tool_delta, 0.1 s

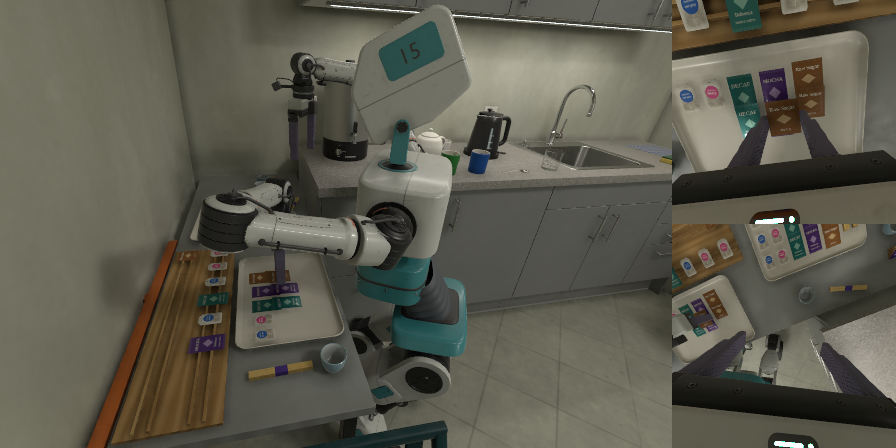R -95 319 1088, 0 100 0, 31 0 95, 128. L -135 594 779, 0 100 -1, -22 1 97, 53. Base. Camera 650, 2 48 88, 100 -5 0

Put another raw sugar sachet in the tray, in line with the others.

R500500500500500500500 L475538507499500500497 B500500500
